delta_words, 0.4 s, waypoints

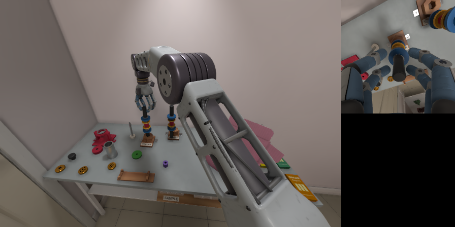R -144 332 604, 0 100 -1, 89 -1 -46, 37, tips 18 -27 146, 18 26 147, -18 23 147, -18 -23 147. Base. Camera 1360, 0 52 85, 100 0 0

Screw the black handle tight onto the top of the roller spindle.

R left 16 down 1 ccw 54 close 3t500502500i500499500m500500500r500499500 B500500500
